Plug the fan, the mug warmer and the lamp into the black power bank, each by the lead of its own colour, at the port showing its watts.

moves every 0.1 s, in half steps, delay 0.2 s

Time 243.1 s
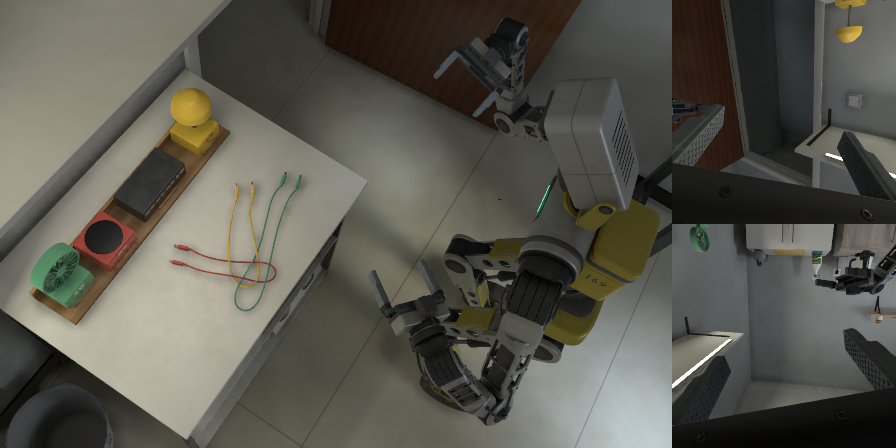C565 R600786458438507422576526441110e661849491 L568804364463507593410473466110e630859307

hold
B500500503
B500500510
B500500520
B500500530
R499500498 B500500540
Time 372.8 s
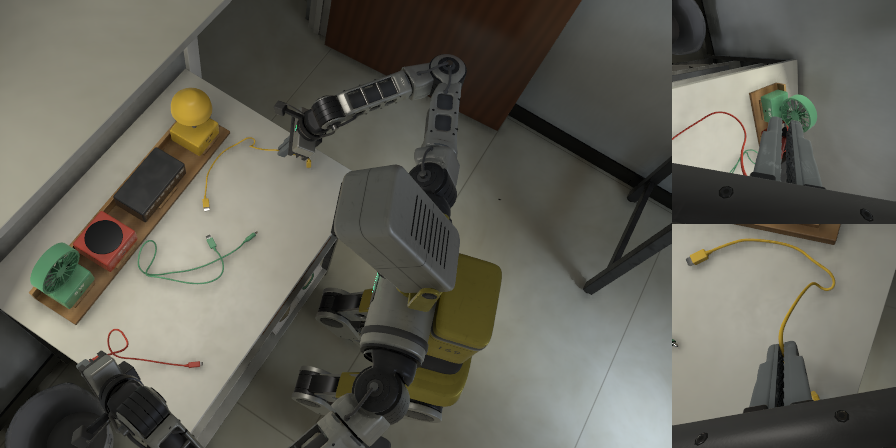C565 R507855454456590502505500600003e598799479 L424801308439567542461428558007e502810250

R480548502
R480548502500502500500
R479548500
R479548500
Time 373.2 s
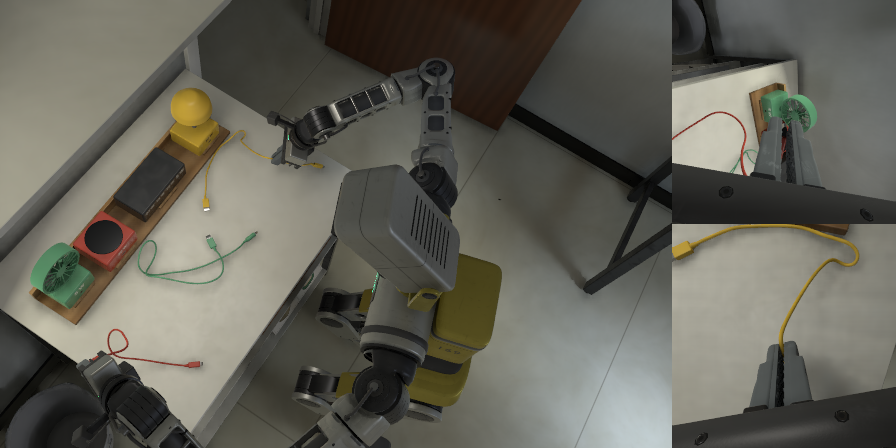C565 R503864454456590502505500600003e594802480 L424801308439567542461428558007e502810250

R480542502
R489526502
R497508500
L500500500
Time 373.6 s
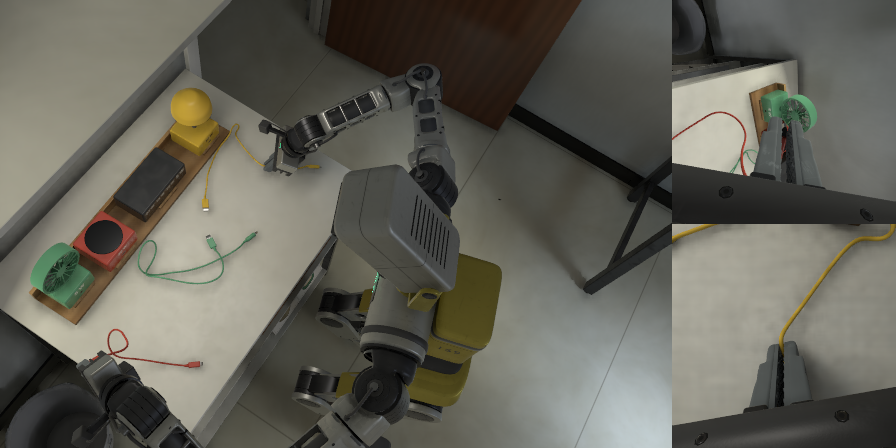C565 R499874454456590503506500600003e589808479 L424801308439567542461428558007e502810250

hold
hold
hold
hold
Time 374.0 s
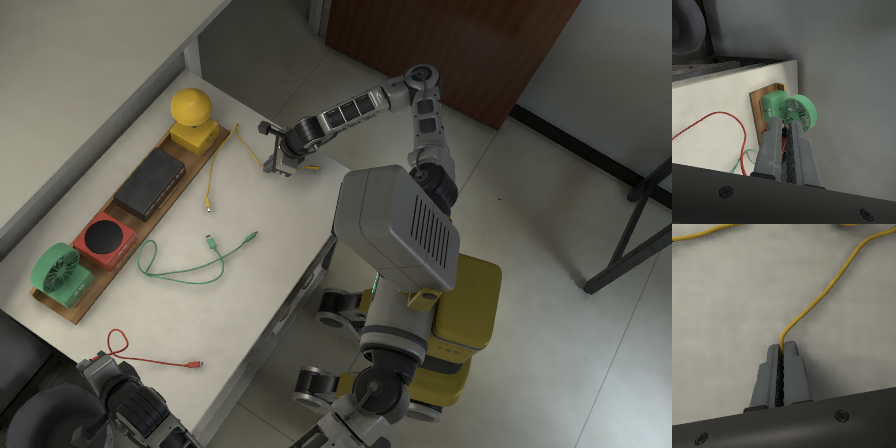C565 R499874454456590503506500600003e588809479 L424801308439567542461428558007e502810250

hold
R497500487500506500500
R490502474500514500500
R489502467500516500500
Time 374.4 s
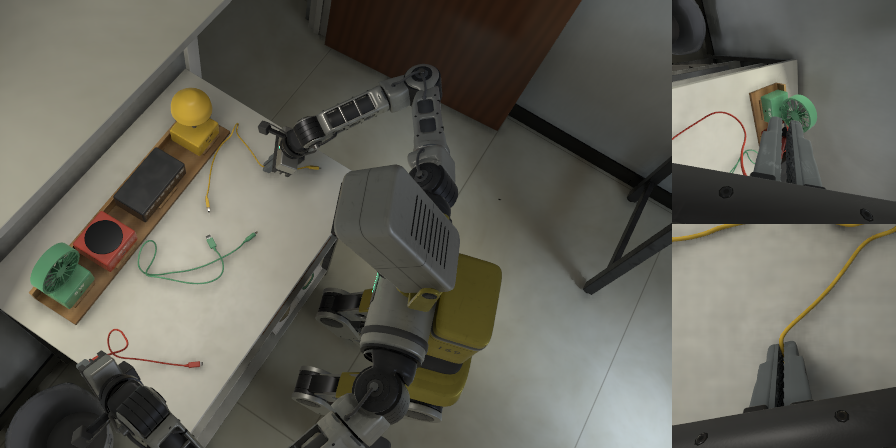C565 R499874454456590503506500600003e588808479 L424801308439567542461428558007e502810250

R489502467500516500500
R489502467500518500500
R489504467500518500500
R491502468500516500500
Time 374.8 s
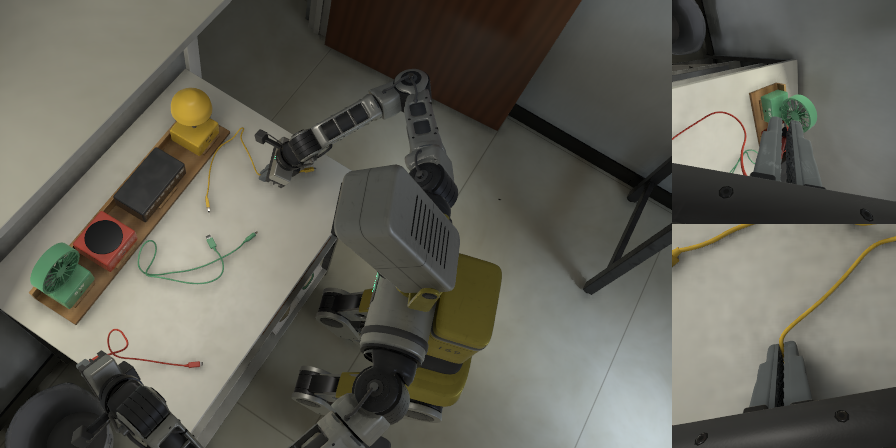C565 R497875447457590508518500598003e583813478 L424801308439567542461428558007e502810250

R492502473500514500527
R494502484500508500500
hold
hold
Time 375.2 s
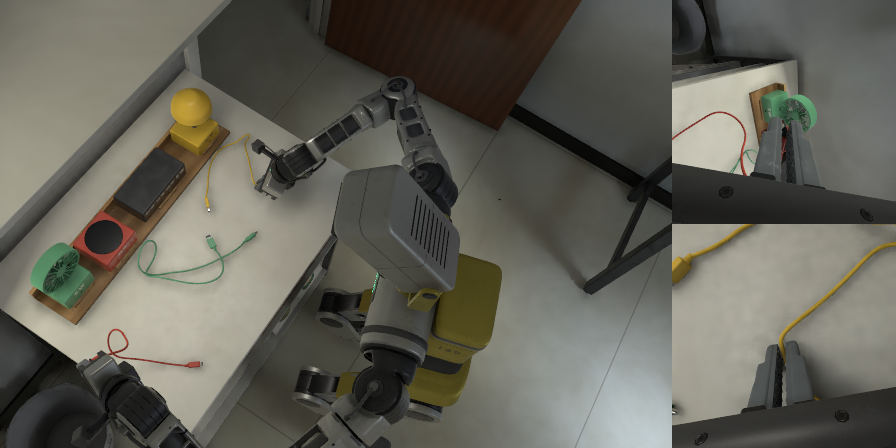C565 R495875440458590513530500595031e575818476 L424801308439567542461428558007e502810250

hold
hold
hold
hold
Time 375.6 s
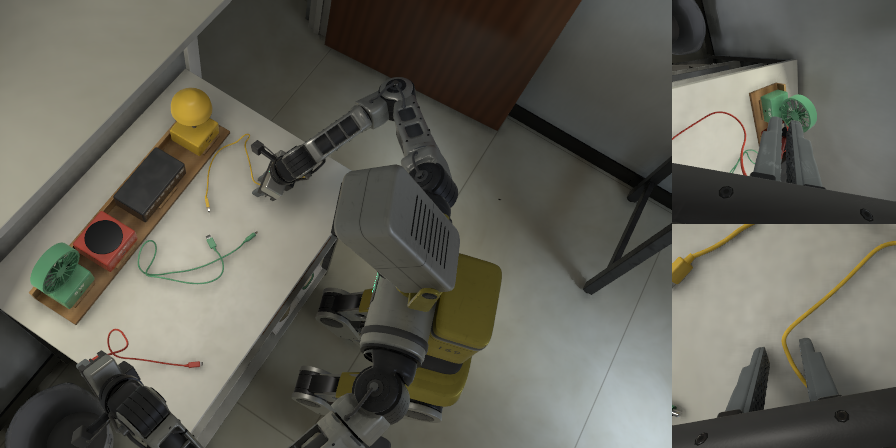C565 R495875440458590513530500595030e575818476 L424801308439567542461428558007e502810250

R502476496
R501452489
R497446484
R491454481500500500512
R485460473500498500500
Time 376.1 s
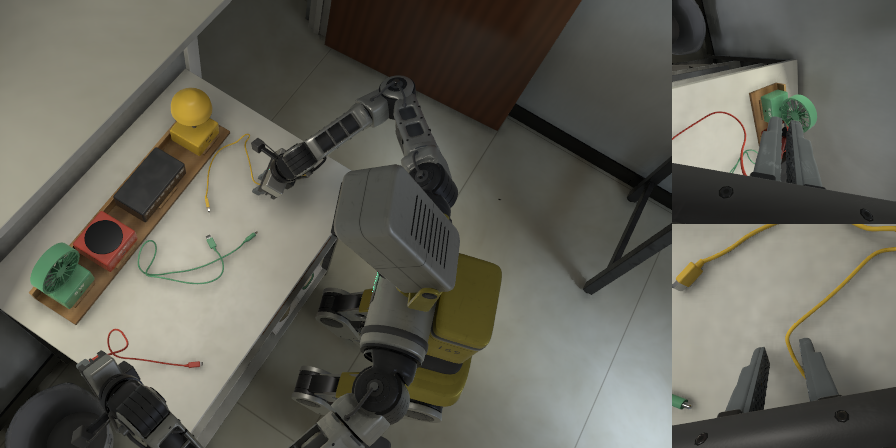C565 R495870439458590513530500595030e575817476 L424801308439567542461428558007e502810250

R477466464500496500500
R464476449500492500500
R450486437501490502500
R444492430501488502500
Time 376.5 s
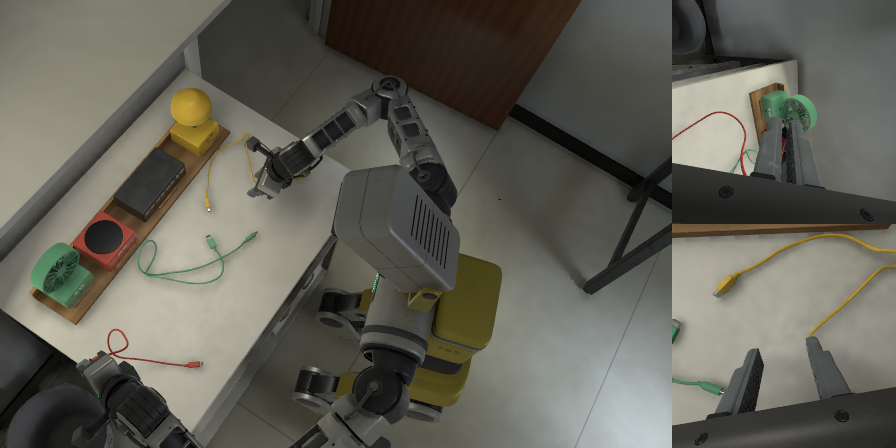C565 R491860432458590512527500596042e565818474 L424801308439567542461428558007e502810250

R441492427500488503500
R443492425500488503500
R444494427500488503500
R442494428500488503500
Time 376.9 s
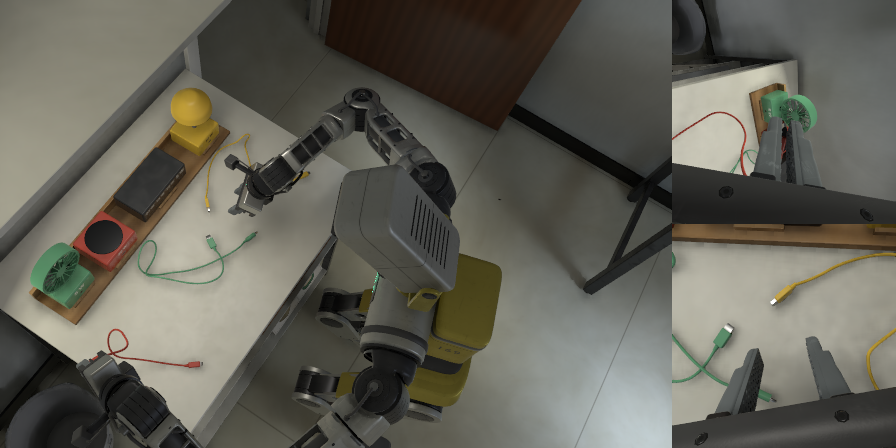C565 R478858417456589508519500598042e547821464 L424801308439567542461428558007e502810250

R443494425500488503500
R443492425500490503500
R442494428501490502500
R444500432501490502500
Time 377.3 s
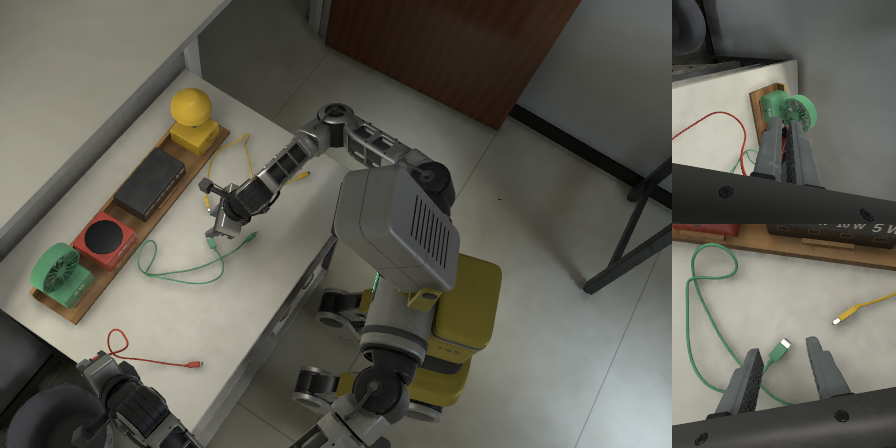C565 R465857400454589505510500599042e533821452 L424801308439567542461428558007e502810250

R446504438500492503500
R450510446498494501500
R452512454498496501500
R457516460
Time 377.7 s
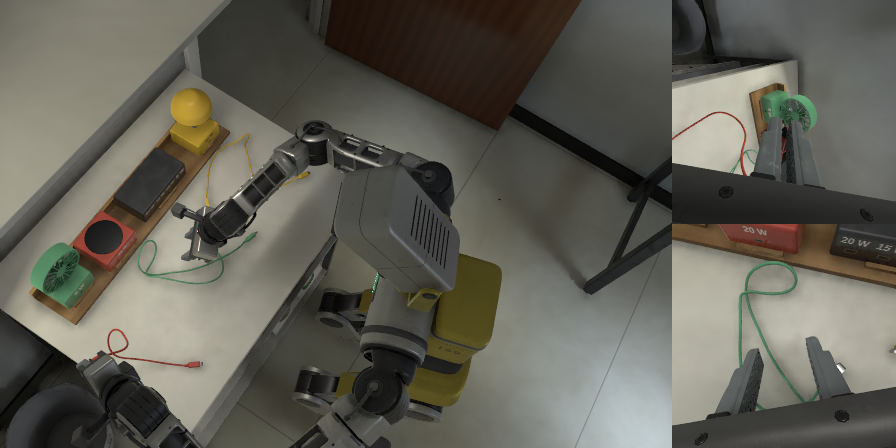C565 R453857386453588502504499600042e524820439 L424801308439567542461428558007e502810250

R464516468
R479510482
hold
hold
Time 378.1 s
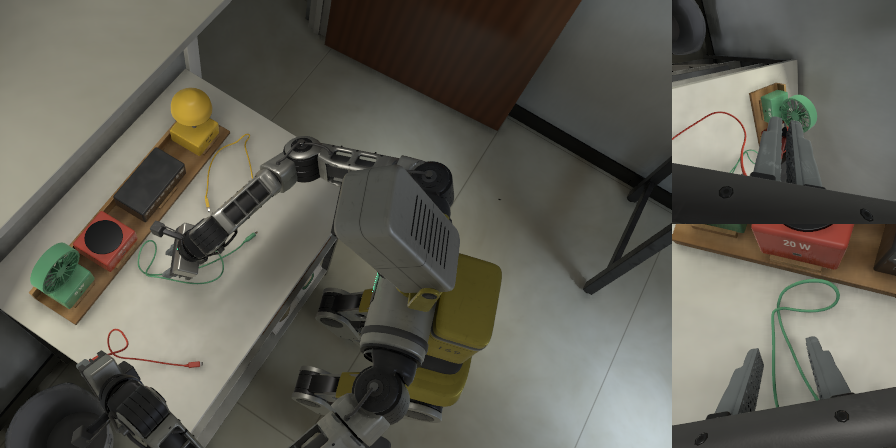C565 R445860378453588501503500600042e519820430 L424801308439567542461428558007e502810250

hold
R496520501
R490538501
R489544502
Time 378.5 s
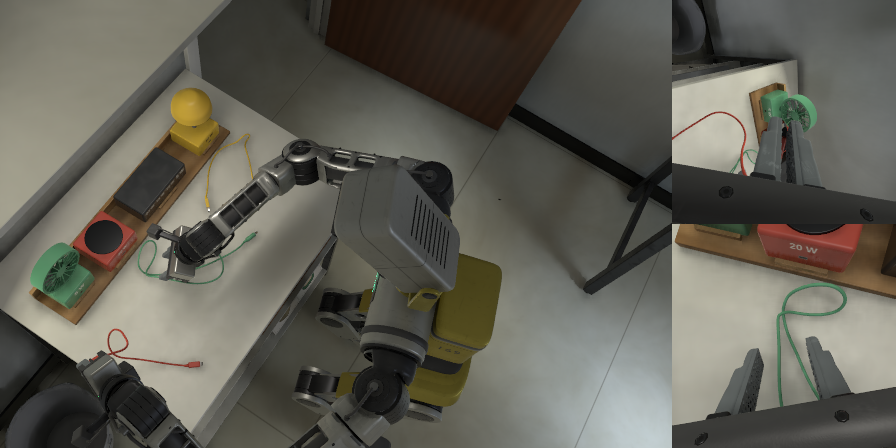C565 R444861378452588501503500600042e520820429 L424801308439567542461428558007e502810250

R490540501500498503500e505520493
R493534501e506524492
R494530500500500500500e503516492
R494526500
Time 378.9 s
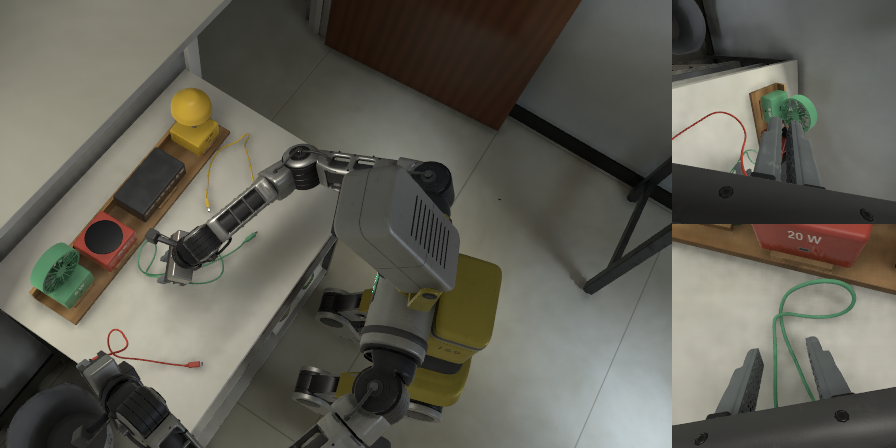C565 R442870378452588501502500600042e521825428 L424801308439567542461428558007e502810250

R497524500
R498514501
hold
hold
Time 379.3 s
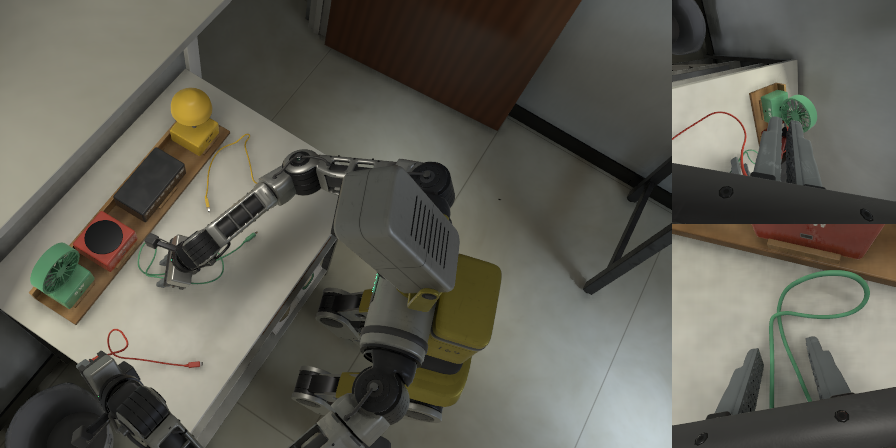C565 R441876378452588501502500600042e521826426 L424801308439567542461428558007e502810250

R500500500500500500497
hold
R500500500500500500497
hold
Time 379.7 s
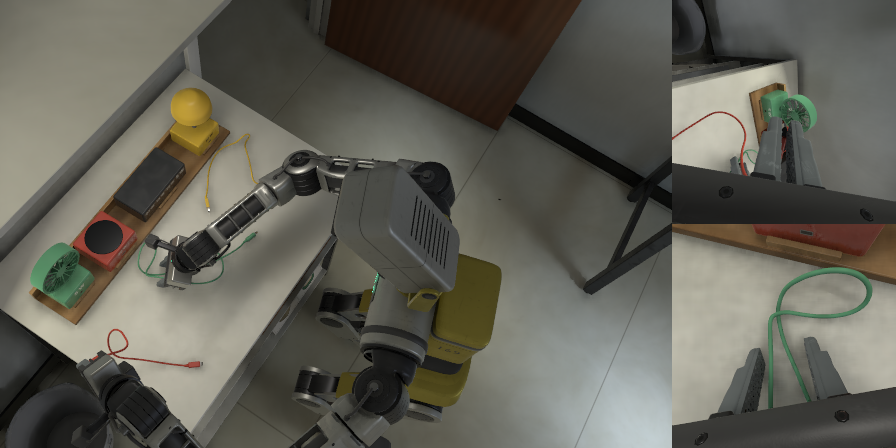C565 R441876378452588501502500600039e521826426 L424801308439567542461428558007e502810250

R500500500500500500497
hold
R500500500500500500497
hold
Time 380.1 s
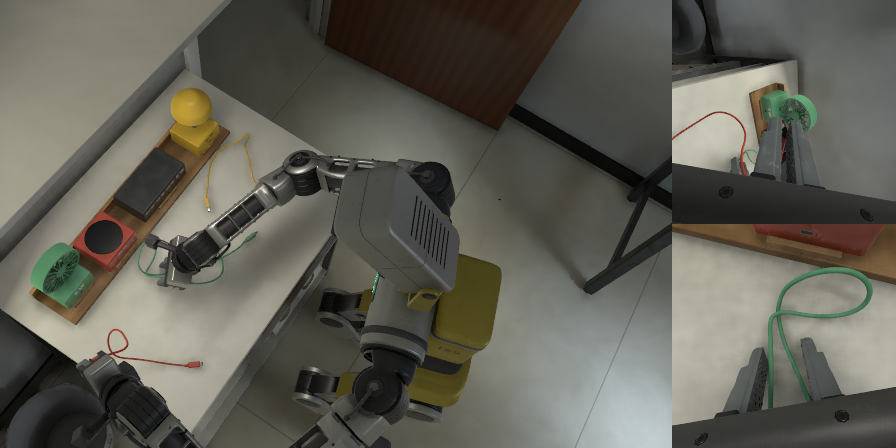C565 R441876378452588501502500600033e521826426 L424801308439567542461428558007e502810250

R500500500500500500497
hold
R500500500500500500497
hold
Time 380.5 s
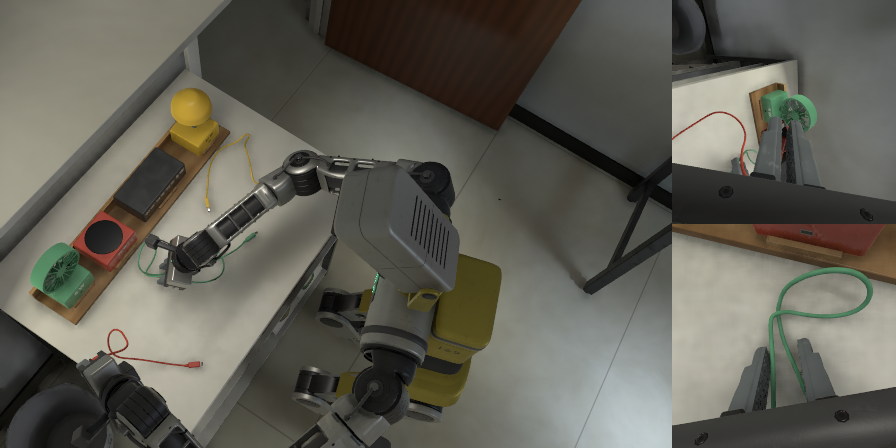C565 R441876378452588501502500600027e521826426 L424801308439567542461428558007e502810250

R500500500500500500497
hold
R500500500500500500497
hold
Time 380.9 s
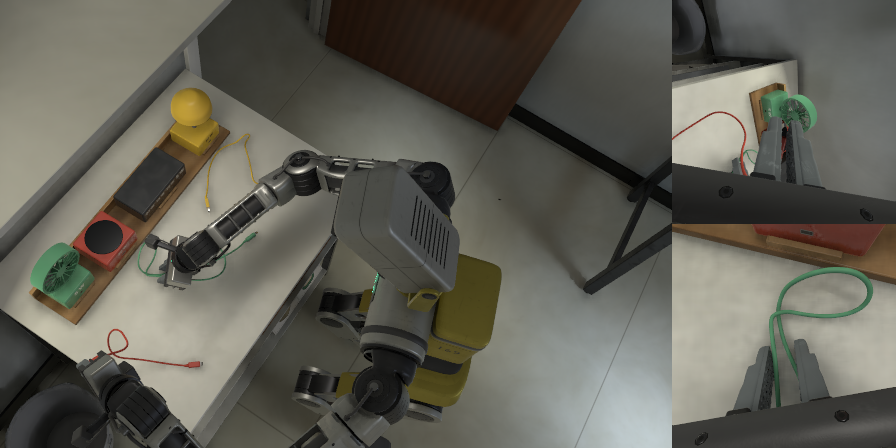C565 R441876378452588501502500600021e521826426 L424801308439567542461428558007e502810250

R500500500500500500497
hold
R500500500500500500497
hold
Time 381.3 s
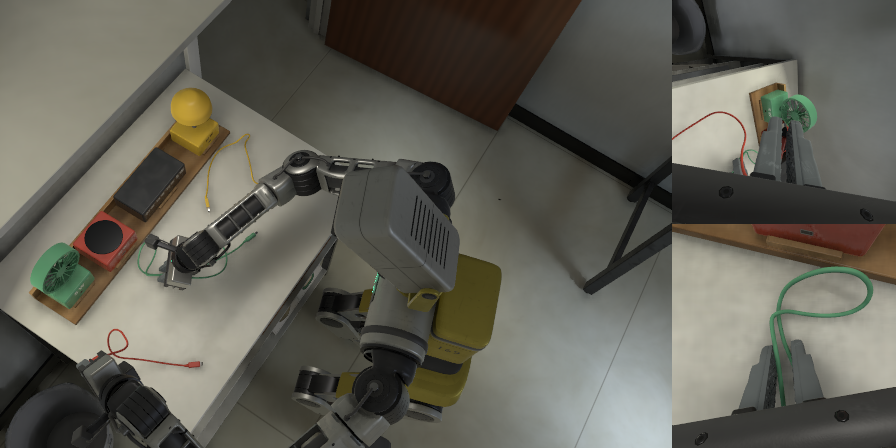C565 R441876378452588501502500600015e521826426 L424801308439567542461428558007e502810250

R500500500500500500497
hold
R500500500500500500497
hold
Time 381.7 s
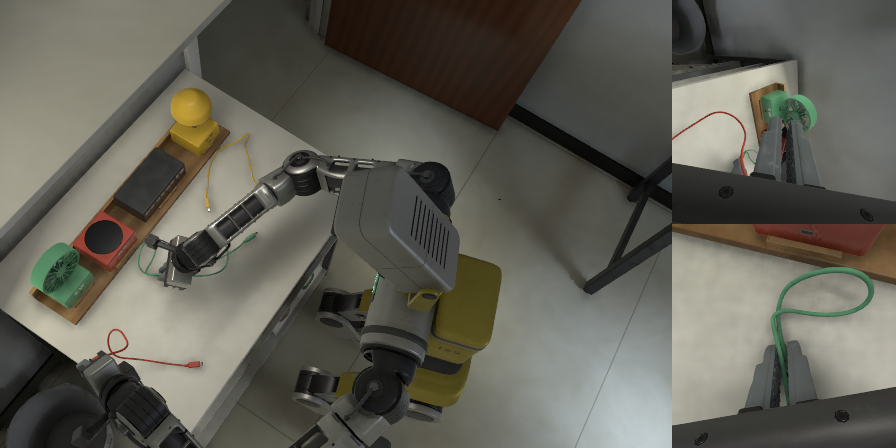C565 R441876378452588501502500600009e521826426 L424801308439567542461428558007e502810250

hold
hold
R500500500500500500497
hold
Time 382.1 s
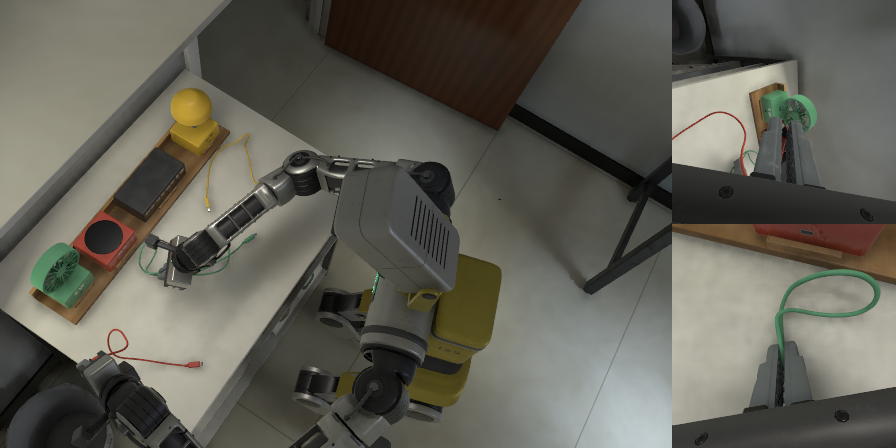C565 R441876378452588501502500600004e521826426 L424801308439567542461428558007e502810250

hold
R500500500500500500507
hold
hold
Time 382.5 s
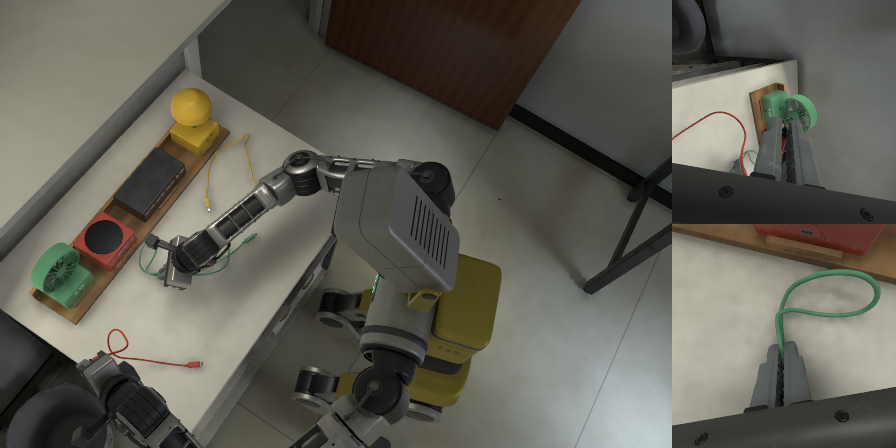C565 R441876378452588501502500600004e521826426 L424801308439567542461428558007e502810250

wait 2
R511496491500490500500
R523492480500482500500
R530492476500478500500
R529492475500476500500
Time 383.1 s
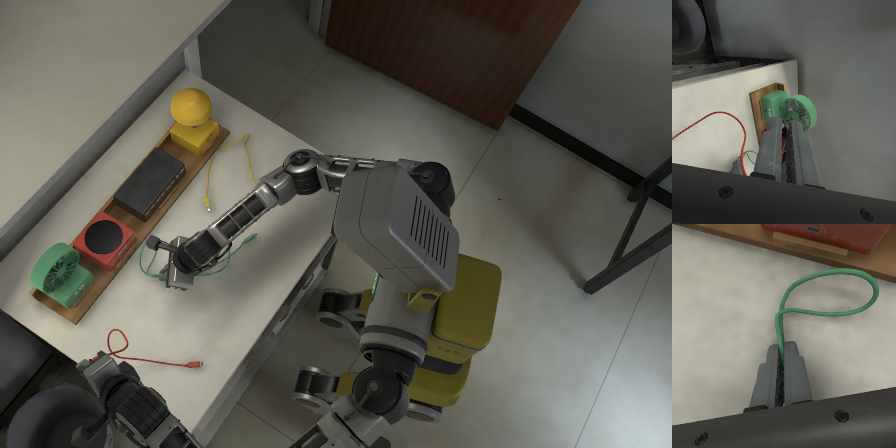C565 R443875376452588498495500600004e521826428 L424801308439567542461428558007e502810250

R529492475500476500500
R529492475500476500500
R530492476500476500500
R530492476500476500500
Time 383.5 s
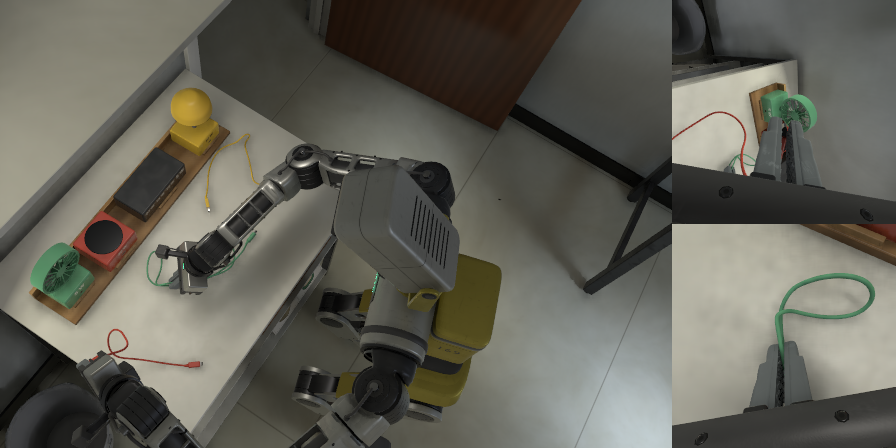C565 R450873371453588489477500597004e523826431 L424801308439567542461428558007e502810250

R533492477499476498500
R534494478500478500500
R537498478500478500500e509508511
R540500479500476500500
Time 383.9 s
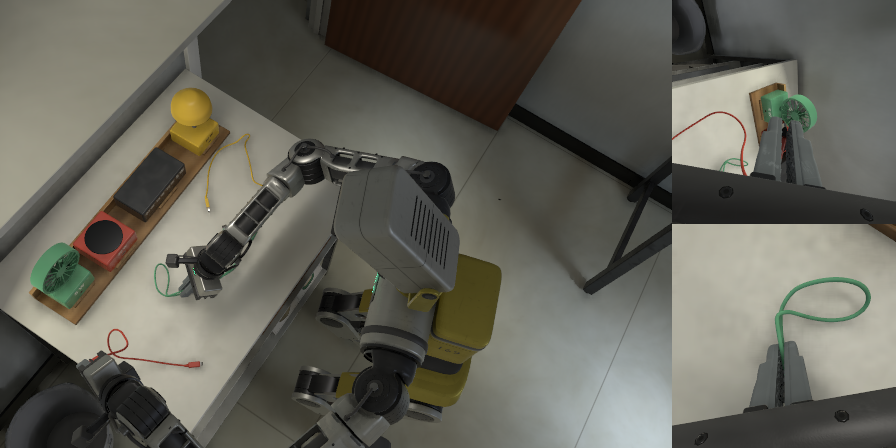C565 R457871366455588481460500592004e524826435 L424801308439567542461428558007e502810250

R542502482500476500500
R546506483499476498500
R551508482499476498500
R552508484500476500500
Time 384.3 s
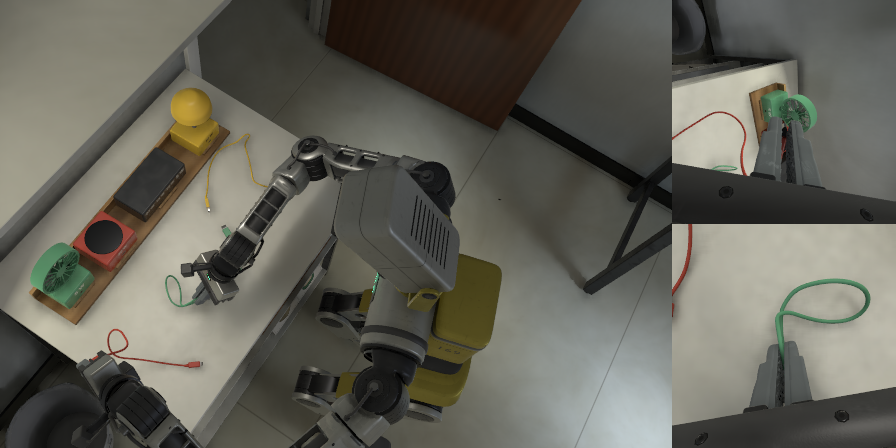C565 R465872362459587474446500584004e526827437 L424801308439567542461428558007e502810250

R555510484500476500500
R555510487502478499500
R551510485500480500500
R545510487500482500500
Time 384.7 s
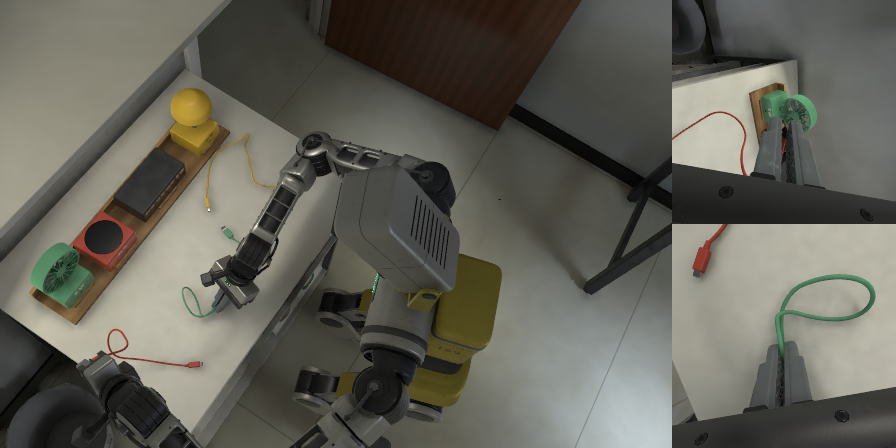C565 R477874358464587467432500573004e528828441 L424801308439567542461428558007e502810250

R526504493500488500500
R509500498
hold
hold
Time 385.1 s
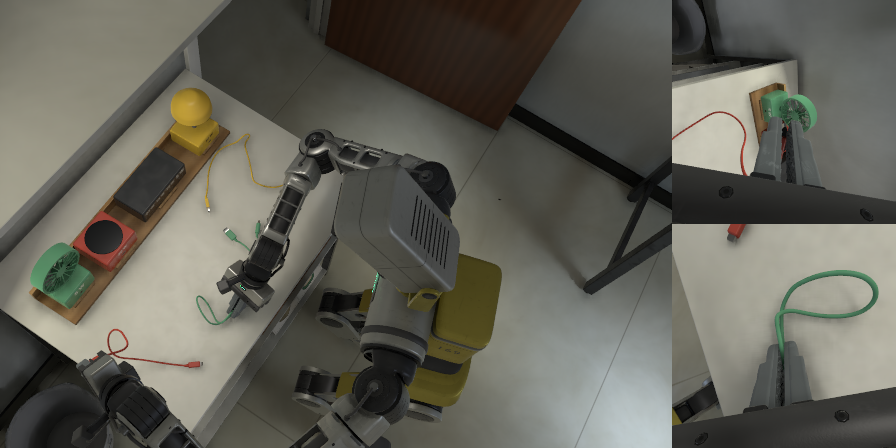C565 R484875356468588464424500565004e530829443 L424801308439567542461428558007e502810250

R500500500500500500522
hold
hold
hold
hold
